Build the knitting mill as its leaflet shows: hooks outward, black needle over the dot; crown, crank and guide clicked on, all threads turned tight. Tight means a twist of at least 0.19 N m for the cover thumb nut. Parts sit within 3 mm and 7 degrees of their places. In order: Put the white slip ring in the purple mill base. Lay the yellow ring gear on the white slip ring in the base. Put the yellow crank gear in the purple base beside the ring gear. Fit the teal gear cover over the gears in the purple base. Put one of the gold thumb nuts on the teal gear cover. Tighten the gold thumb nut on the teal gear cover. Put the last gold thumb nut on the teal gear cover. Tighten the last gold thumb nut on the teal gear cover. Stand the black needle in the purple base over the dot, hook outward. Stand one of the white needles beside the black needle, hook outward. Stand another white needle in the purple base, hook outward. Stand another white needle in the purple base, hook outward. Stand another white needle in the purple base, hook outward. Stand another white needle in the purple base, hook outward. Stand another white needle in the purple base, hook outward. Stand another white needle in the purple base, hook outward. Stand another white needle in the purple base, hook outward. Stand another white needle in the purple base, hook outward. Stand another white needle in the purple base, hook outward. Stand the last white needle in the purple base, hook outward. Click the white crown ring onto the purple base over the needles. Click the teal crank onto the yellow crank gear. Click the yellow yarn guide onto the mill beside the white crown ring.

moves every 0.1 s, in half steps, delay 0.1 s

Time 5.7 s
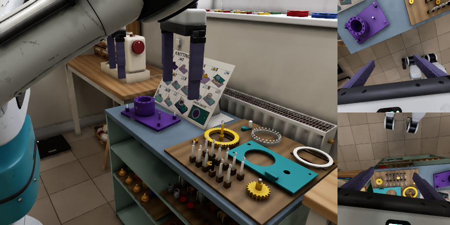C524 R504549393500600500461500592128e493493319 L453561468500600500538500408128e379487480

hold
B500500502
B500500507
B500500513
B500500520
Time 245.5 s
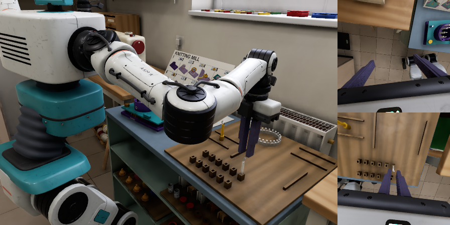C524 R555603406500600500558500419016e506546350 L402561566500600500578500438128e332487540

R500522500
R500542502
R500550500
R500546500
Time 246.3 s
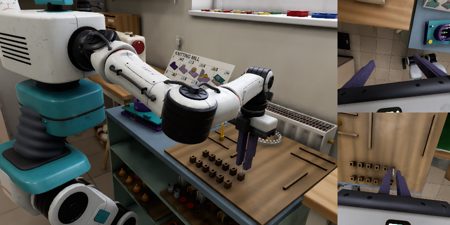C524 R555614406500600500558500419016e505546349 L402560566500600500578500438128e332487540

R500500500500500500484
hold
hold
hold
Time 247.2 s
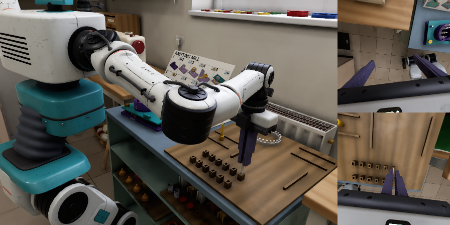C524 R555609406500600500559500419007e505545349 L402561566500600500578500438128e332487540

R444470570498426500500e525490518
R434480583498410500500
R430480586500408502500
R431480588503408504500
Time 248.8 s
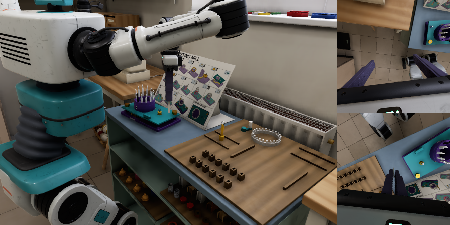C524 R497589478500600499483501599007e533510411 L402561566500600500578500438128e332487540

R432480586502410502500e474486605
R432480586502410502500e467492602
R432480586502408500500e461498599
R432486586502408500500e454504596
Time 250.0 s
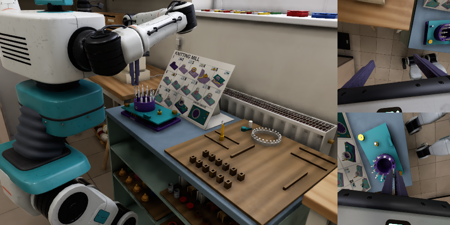C524 R462591524500600499404500473007e509514466 L402560566500600500578500438128e332487540

hold
hold
hold
hold
R500502502
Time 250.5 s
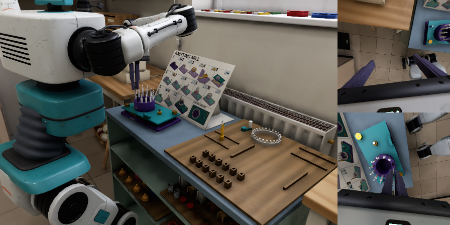C524 R462595524500600500404500473007e509517467 L402561566500600500578500438128e332487540

R500504502
R500506500
R500506500
R500508500
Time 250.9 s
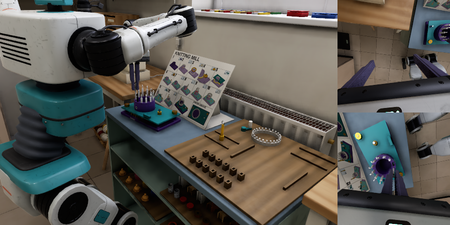C524 R462595524500600500404500473007e509517467 L402561566500600500578500438128e332487540

R500510500
hold
hold
hold
R500518500
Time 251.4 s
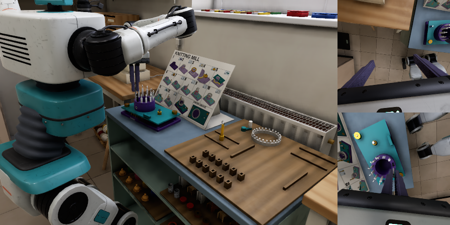C524 R462597524500600500404500473007e509518467 L402561566500600500578500438128e332487540

R500534500
R500540500
R500536500502500500500
R502524500
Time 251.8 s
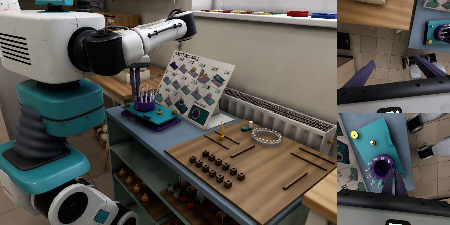C524 R462603524500600499404500473007e509521468 L402561566500600500578500438128e332487540

R502512500500500500510
R502504500500500500509
hold
R500500500
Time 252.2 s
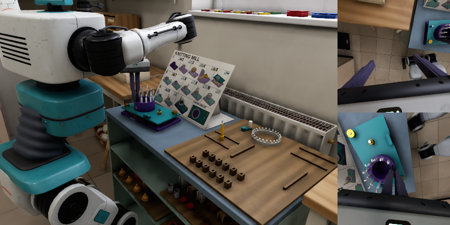C524 R462606524500600500404500473011e510523468 L402561566500600500578500438128e332487540

hold
hold
hold
hold
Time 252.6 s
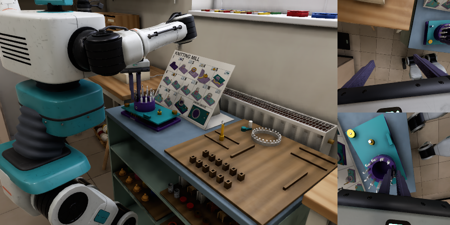C524 R462606524500600500404500473016e510523468 L402561566500600500578500438128e332487540

hold
R500456500
R508416497500504500514
R543434475500520500500e532456459
R581476451500540500530
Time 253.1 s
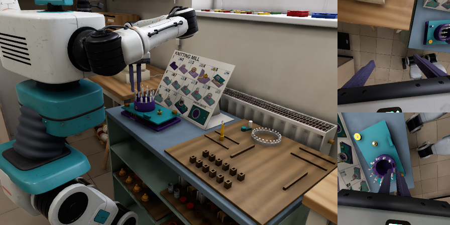C524 R463595523500600501403500476016e510518466 L402561566500600500578500438128e332487540

R602498439502550502500
R607506435502552500540
R607508435500552500528
R607510435500552500520e546502404
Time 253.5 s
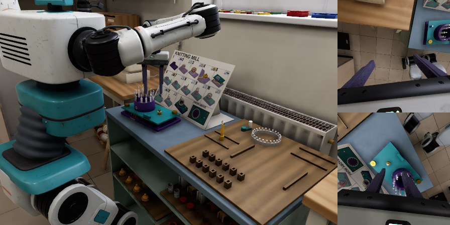C524 R486595509500600502401500514061e524515448 L402561566500600500578500438128e332487540

R609512434500552498500e537502403
R609512434500552498515e528508409
R607512435500552498500e522512407
R607510435500552498514e515514413
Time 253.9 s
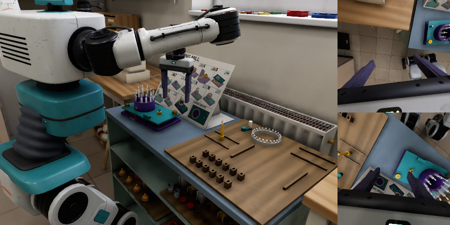C524 R510597495501600503415500552090e533517425 L402561566500600500578500438128e332487540

R609510434500552498500e509514416
R609512436500554498514e504516420
R607512437500554498500e499516431
R607510437500552498510e497516440
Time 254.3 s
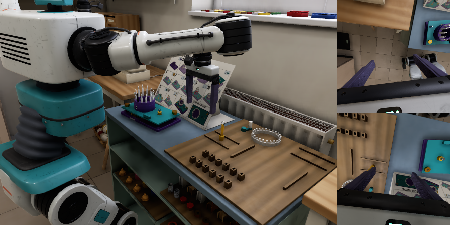C524 R534600480503600502443500582118e535520406 L402561566500600500578500438128e332487540

R611510444500552498500e495510456
R615512458500552498500
R618516479499550496500
R620524493499550496500
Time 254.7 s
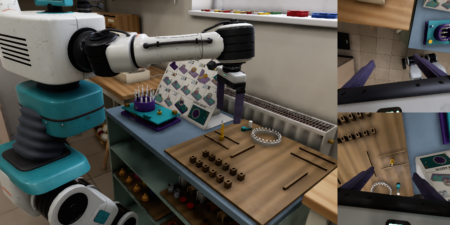C524 R559602469504600501480500598128e535523397 L402561566500600500578500438128e332488539

R618538502499550496500
R612548505499546496500
R594548505501538496500
R578542504501532496500
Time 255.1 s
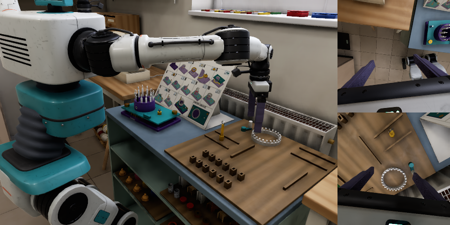C524 R584611468505600498517501599128e536527409 L402561566500600500578500438128e332488539

R570536505499528496500
R545524505500516498500
R515510506
R501502506502500498500
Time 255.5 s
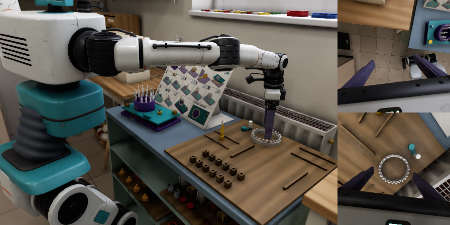C524 R597617468505600497533501594128e535534424 L402561566500600500578500438128e332488539

R499500504
R500500502500500498500
hold
R500502500
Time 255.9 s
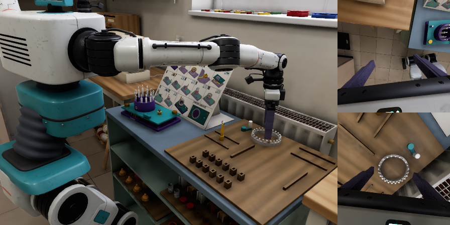C524 R597617468506600498533500594128e535534423 L402561566500600500578500438128e332488539

R500526500500498500500
R500554500500496500500
R500548500
R500524500
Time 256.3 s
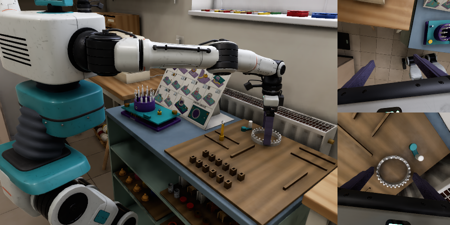C524 R596625468506600498532500595128e535538425 L402561566500600500578500438128e332488539

hold
hold
R500500500500500500468
hold
hold
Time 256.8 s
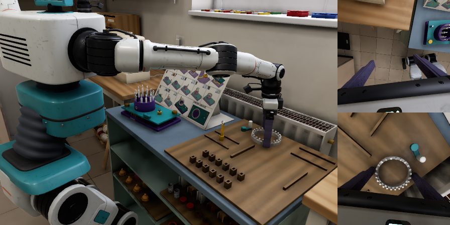C524 R596626468507600498532500595128e534539426 L402561566500600500578500438128e332488539

hold
hold
hold
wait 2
R500480500
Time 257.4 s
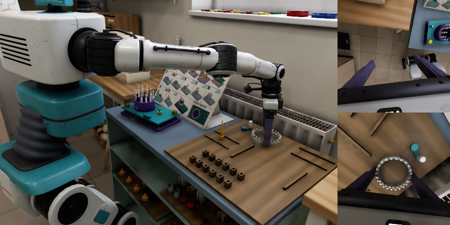C524 R596626468507600498532500595111e534539426 L402561566500600500578500438128e332488539

R498458500
R484432499
R463416498e507436444
R435424498
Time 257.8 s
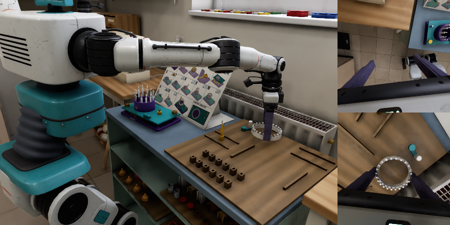C524 R595618468507600498532500595111e536534421 L402561566500600500578500438128e332488539

R413442498
R396456498498498502500
R382464498
R375474503501498504500
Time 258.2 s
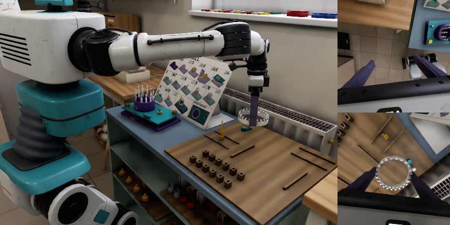C524 R577604468508600498531500595111e536523405 L402561566500600500578500438128e332487540

R374482512501498504500
R379486529498498502500
R385486553498498502500e502482540
R390486570e502476564
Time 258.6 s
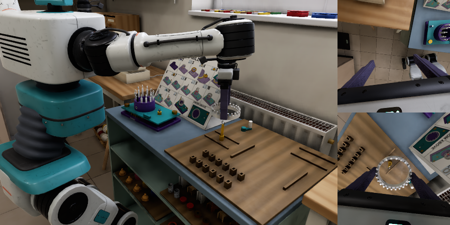C524 R550599471508600498530499596111e535521399 L402560566500600500578500438128e332487540

R392486576500498502500e498476579
R394486575e493478586
R394486575500498502500e486476591
R394486575500496502500
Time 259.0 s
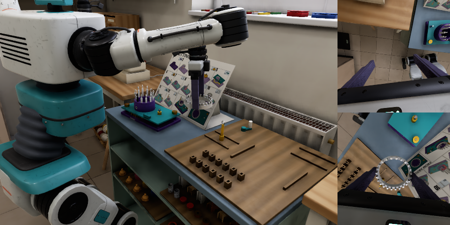C524 R526595487508600498529500596111e534515416 L402561566500600500578500438128e332487540

R394484575
R394486575
R394486575502498502500
R394486575e444484596
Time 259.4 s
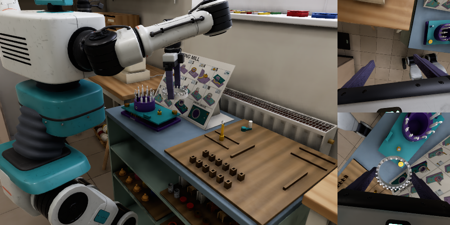C524 R503592504507600497527501596111e528512438 L402561566500600500578500438128e332487540

R396486575502498500500e436488593
R402494572502498500500e434500585
R409506565e435508575
R438508544502498502500
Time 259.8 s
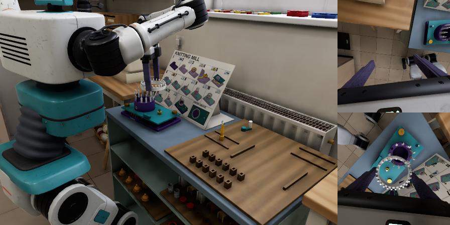C524 R480590521507600497526501597111e514510460 L402561566500600500578500438128e332487540

R475504518
hold
hold
hold
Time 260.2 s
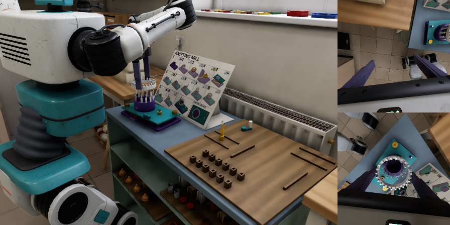C524 R471591527507600498525500597111e508511466 L402560566500600500578500438128e332487540

hold
hold
hold
R501504504
R501508506
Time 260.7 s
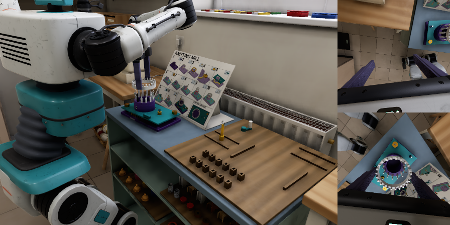C524 R472591527506600498525500597111e508511466 L402561566500600500578500438128e332487540

R501510504
R500510500
R500510500
R500510500
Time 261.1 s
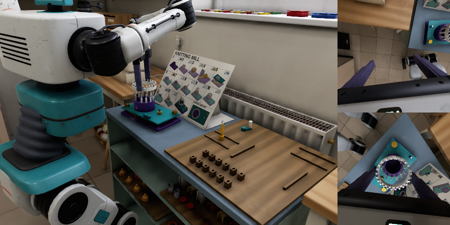C524 R472593527507600498525500597111e508512467 L402561566500600500578500438128e332487540

R500510500
R498510500
R500510498
R502510498
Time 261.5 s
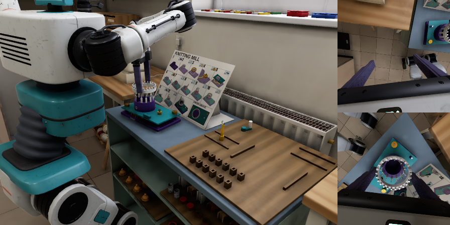C524 R472596527506600498525500597111e508513467 L402561566500600500578500438128e332487540

R501506496
R501504496
R502506498
R500508500
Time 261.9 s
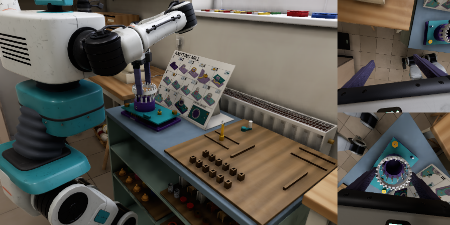C524 R472597527507600499525500597111e509514467 L402561566500600500578500438128e332487540

hold
hold
R500502500
R500516500
R500534500
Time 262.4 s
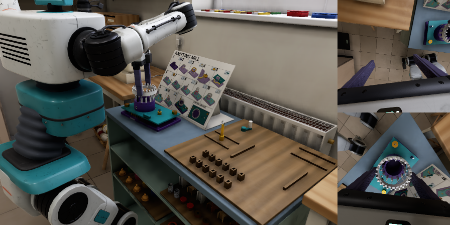C524 R472598527507600498525500597111e509515467 L402561566500600500578500438128e332487540

R500540500
R500538500
R500524500
R500512500
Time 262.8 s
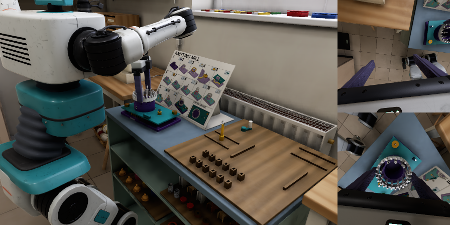C524 R472606527506600498525500597111e509519468 L402561566500600500578500438128e332487540

R500506500
R500508500
hold
hold
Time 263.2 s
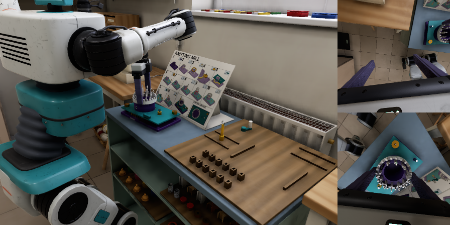C524 R472608527506600498525500597111e509520468 L402561566500600500578500438128e332487540

hold
R500508500
R500516500
R500518500
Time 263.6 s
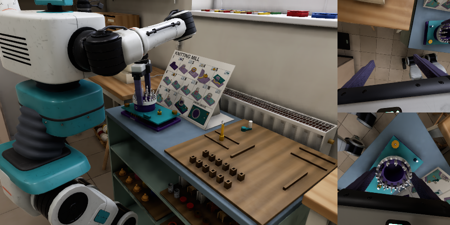C524 R472610527506600498525500597111e509521468 L402561566500600500578500438128e332487540

R500512500
R500510500
hold
R502502500
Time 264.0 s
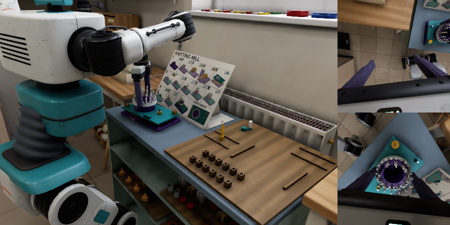C524 R472611527507600498525500597111e508522469 L402560566500600500578500438128e332487540

R502496500
R502494500
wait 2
R502498502
R502500502500500500517
hold
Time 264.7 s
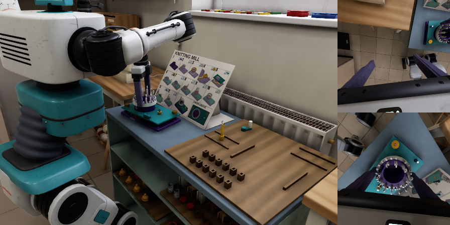C524 R472611527507600498525500597111e508522469 L402560566500600500578500438128e332487540

hold
R500500500
hold
hold
hold
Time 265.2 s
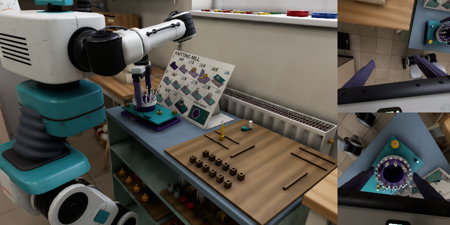C524 R472611527507600499525500597128e508522469 L402561566500600500578500438128e332487540

R500462500
R500424500
R500410500
R505418495498498500488
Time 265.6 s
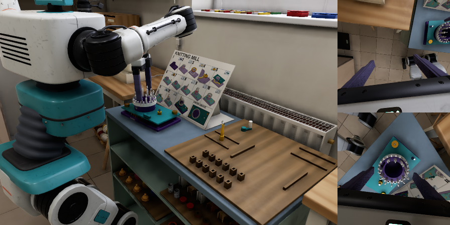C524 R472600527507600499525499597128e509517467 L402560566500600500578500438128e332487540

R538448474498494500500e529470463
R573482452500488502476e557484436
R594504439500484502500e568498420
R599512436498484502470e564510417
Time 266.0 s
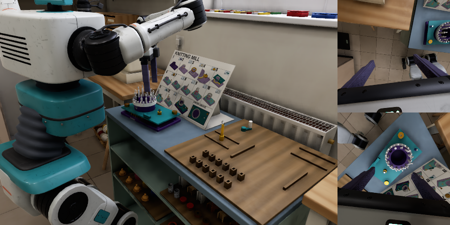C524 R483591519506600499518499598111e515511459 L402560566500600500578500438128e332487540

R599514436498484502500e557512412
R601516436498484502489e549514411
R601514436498484500500e541514411
R599514434498484500488e533514412
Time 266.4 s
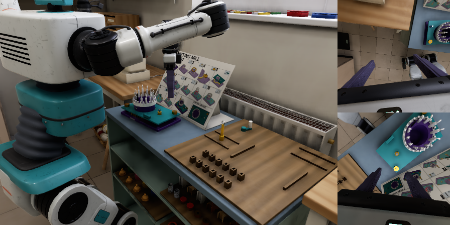C524 R505594505504600500506500600081e528513439 L402561566500600500578500438128e332487540

R599514434498484500500
R601514436500484502488
R601516436500484502500
R601516436498484500488
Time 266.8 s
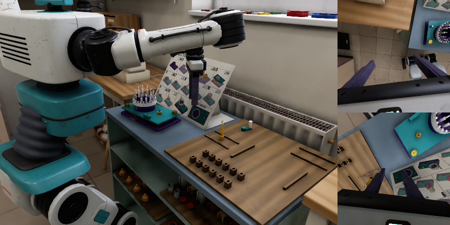C524 R528597490503600501493499600057e535518418 L402561566500600500578500438128e332487540

R599514436498484500500
R600514438498484500491e500512447
R599514450498484500500e499508468
R599516472500484500500e502510498
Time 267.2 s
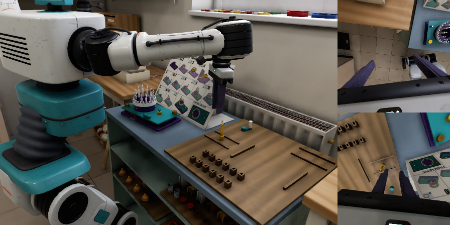C524 R550601476501600500481500598036e535522404 L402560566500600500578500438128e332487540

R595526511500484500500e505514542
R590536545498484500500e503520587
R580544556500486500500e497522598
R569550552500488498500e491532601
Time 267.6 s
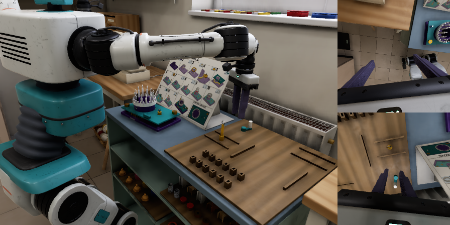C524 R571607480499600500469500595036e536525412 L402561566500600500578500438128e332487540

R553540540500490498500
R524522523
hold
hold
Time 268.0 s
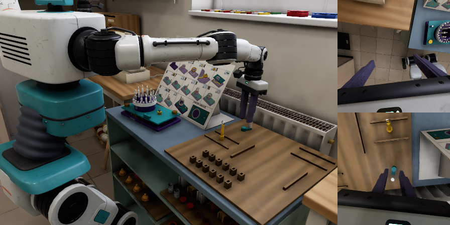C524 R580614486499600499464500593036e534531429 L402561566500600500578500438128e332487540

hold
hold
hold
R498520500
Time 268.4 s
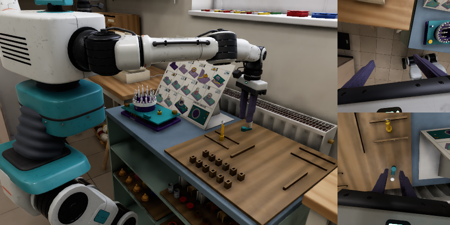C524 R579614486500600500464500593036e534531428 L402561566500600500578500438128e332487540

R498542500
R498552500
R500546500
R500530500
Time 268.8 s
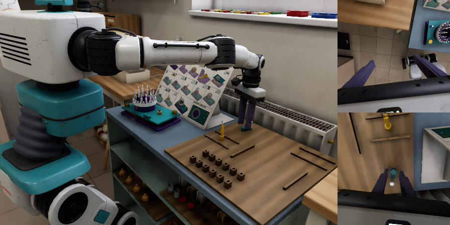C524 R579623486499600500464500593036e534535429 L402561566500600500578500438128e332487540

R500514500
hold
R500500500
R500500500500500500472
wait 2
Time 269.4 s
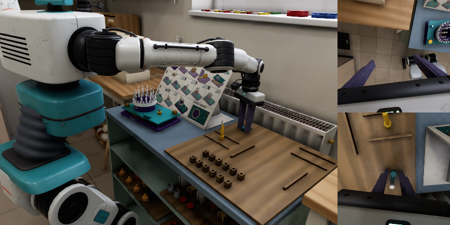C524 R579626486500600500464500593036e533537430 L402561566500600500578500438128e332487540

hold
hold
hold
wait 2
R500480500
